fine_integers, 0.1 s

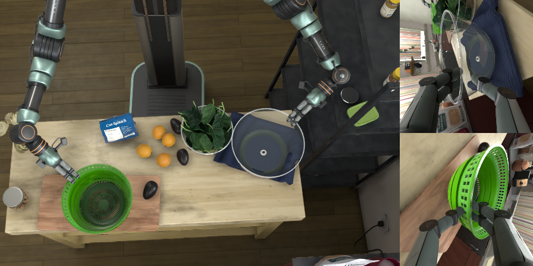R 667 -264 1036, 46 57 -68, 43 53 73, 7, tips 0 -13 145, 12 12 147, -12 12 147. L 444 536 1033, 60 -66 -45, -30 33 -89, 15, tips 0 18 146, 12 -14 147, -12 -15 147. Camera 1072 192 2655, -33 0 -94, -1 100 0
66658,-26428,103614,8862,25113,10893,700,0,-1252,14532,1152,1156,14674,-1151,1160,14675,44447,53620,103328,-8621,22360,-13760,1496,0,1751,14582,1151,-1444,14666,-1151,-1467,14673

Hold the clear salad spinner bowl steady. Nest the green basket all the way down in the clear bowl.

66664,-26453,103621,8860,25109,10896,25,0,-1054,14531,1152,662,14675,-1151,618,14677,44457,53605,103364,-8615,22355,-13762,1132,0,1829,14526,1151,-948,14666,-1151,-918,14672
